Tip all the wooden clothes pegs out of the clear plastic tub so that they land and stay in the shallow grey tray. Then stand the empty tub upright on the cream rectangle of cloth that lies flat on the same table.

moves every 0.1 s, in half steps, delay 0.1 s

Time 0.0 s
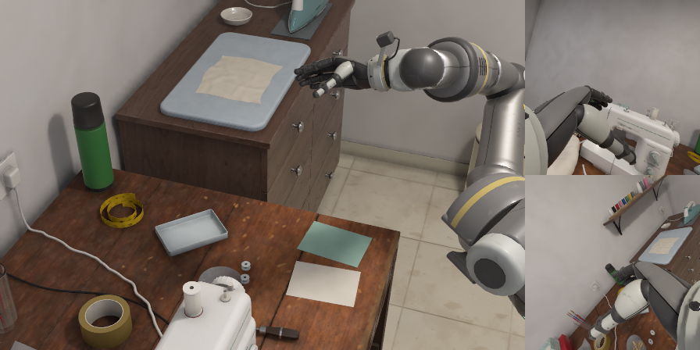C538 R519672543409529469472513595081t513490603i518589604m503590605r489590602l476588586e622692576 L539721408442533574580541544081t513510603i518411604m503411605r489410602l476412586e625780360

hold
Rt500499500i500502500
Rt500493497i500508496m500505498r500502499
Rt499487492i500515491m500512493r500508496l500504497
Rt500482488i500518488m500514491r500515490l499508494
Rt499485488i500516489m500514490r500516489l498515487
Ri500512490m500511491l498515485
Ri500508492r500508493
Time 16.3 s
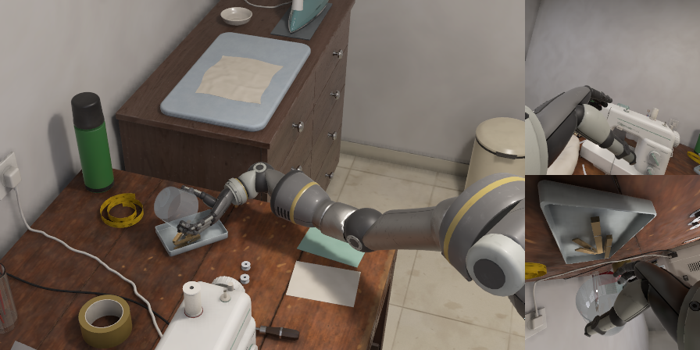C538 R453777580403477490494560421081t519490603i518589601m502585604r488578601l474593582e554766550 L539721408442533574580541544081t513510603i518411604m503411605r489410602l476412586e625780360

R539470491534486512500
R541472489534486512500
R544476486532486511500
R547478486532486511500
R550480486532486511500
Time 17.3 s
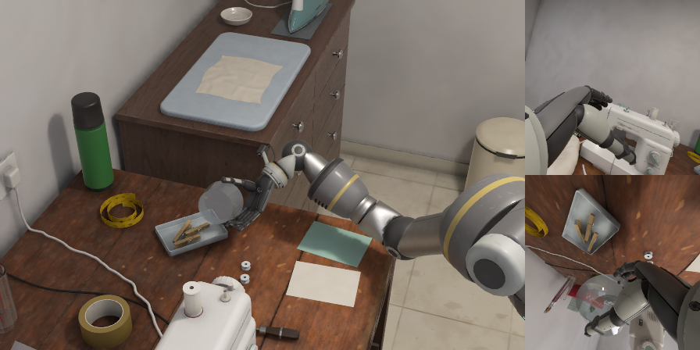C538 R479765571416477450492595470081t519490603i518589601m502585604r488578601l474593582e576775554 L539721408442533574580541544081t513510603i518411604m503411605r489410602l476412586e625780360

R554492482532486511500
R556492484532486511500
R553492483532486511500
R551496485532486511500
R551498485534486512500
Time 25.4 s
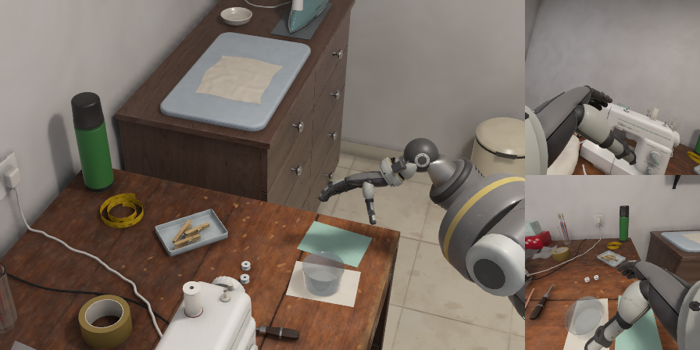C538 R543762559459573445420500559081t513475595i518604595m503604596r490605593l475601575e641773542 L539721408442533574580541544081t513510603i518411604m503411605r489410602l476412586e625780360

done
